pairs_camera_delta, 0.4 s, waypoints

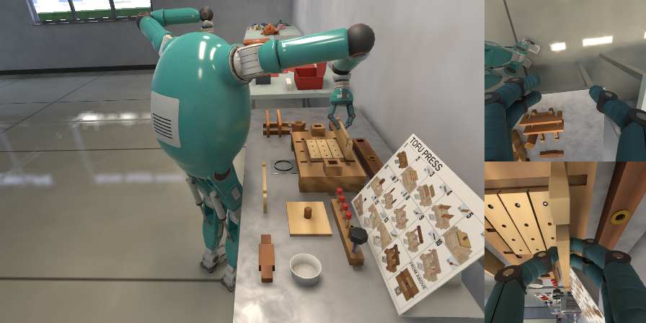R 402 -143 1215, 1 100 5, 100 -1 -6, 6, tips 0 -13 145, 12 10 146, -12 10 146. L -166 -520 1592, 5 86 50, 23 -50 84, 60, tips 0 39 146, 12 -38 147, -12 -38 147. Base. Camera 1418, -5 -86 -51

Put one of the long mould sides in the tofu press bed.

R: position x=-2 y=+8 z=+6 rotation rx=-1.4 ry=+2.9 rz=-5.7 grip=-6 thumb thumb_x=+0 thumb_y=+21 thumb_z=-10 index index_x=+0 index_y=-17 index_z=-8 middle middle_x=+0 middle_y=-18 middle_z=-9 | L: position x=+0 y=+0 z=+0 grip=+1 thumb thumb_x=+0 thumb_y=+0 thumb_z=+0 index index_x=+0 index_y=+1 index_z=+1 middle middle_x=+0 middle_y=+1 middle_z=+0 | base forward=+0 left=+0 turn_left=+0.0
